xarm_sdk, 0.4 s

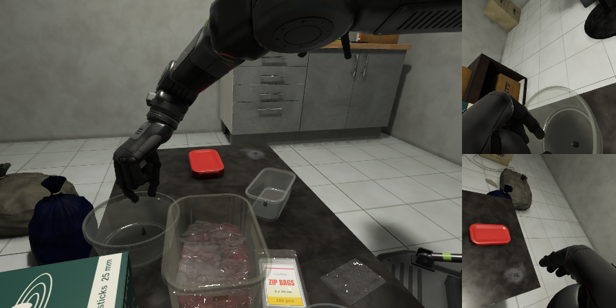R 465 -51 848, 0 0 -100, 100 0 0, 96, tips 15 -12 123, 21 106 124, 4 106 125, -13 107 122, -28 104 102. L 652 410 599, -17 5 -98, -32 -95 1, 8, tips 15 -31 124, 15 -64 125, 6 -44 74, -10 -40 66, -21 -39 59. Camera 272 701 875, 49 -78 -39, -84 -54 2
right.set_servo_cartesian([465.4, -51.3, 848.4, -179.9, 0.1, 90.0])
right.set_gripper_position(850)
right.move_thumb(14.9, -12.0, 123.1)
right.move_index(21.1, 105.6, 124.2)
right.move_middle(3.9, 106.3, 125.3)
right.move_ring(-12.6, 106.7, 121.6)
right.move_little(-28.2, 104.3, 102.2)
left.set_servo_cartesian([651.5, 409.6, 599.5, 179.6, 10.4, -19.0])
left.set_gripper_position(71)
left.move_thumb(14.7, -30.6, 124.3)
left.move_index(15.2, -63.5, 125.1)
left.move_middle(6.5, -43.7, 74.1)
left.move_ring(-9.7, -39.9, 66.0)
left.move_little(-21.0, -39.0, 59.4)

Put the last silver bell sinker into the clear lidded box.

right.set_servo_cartesian([465.4, -51.5, 848.4, -179.9, 0.1, 90.0])
left.set_servo_cartesian([658.0, 417.9, 598.1, 180.1, 10.0, -19.9])
left.set_gripper_position(73)
left.move_index(15.0, -63.7, 125.1)
left.move_middle(6.4, -43.6, 73.3)
left.move_ring(-9.8, -39.8, 65.9)
left.move_little(-21.6, -39.1, 58.7)
